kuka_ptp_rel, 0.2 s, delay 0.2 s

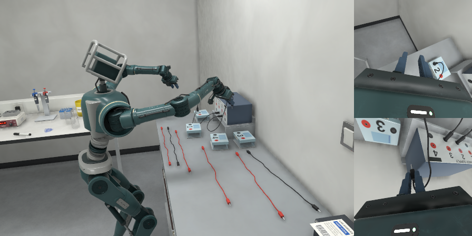R joints 100 27 -89 59 81 -57 20, 730 -170 244, 68 19 -71, -27 96 0, 11. L joints 126 50 -122 92 68 -76 -99, 599 391 246, 55 44 -71, 63 -78 0, 30. Torso joints 365. Base. Camera -166 -1569 765, 34 88 -34, 92 -38 -6

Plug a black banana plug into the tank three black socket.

R: PTP_REL {A1 -5.14, A2 0.85, A3 -0.01, A4 0.27, A5 -2.39, A6 4.65, A7 0.14}
R: GRIP(0.0)
L: PTP_REL {A1 0.03, A2 0.03, A3 0.00, A4 0.06, A5 -0.01, A6 -0.02, A7 0.02}
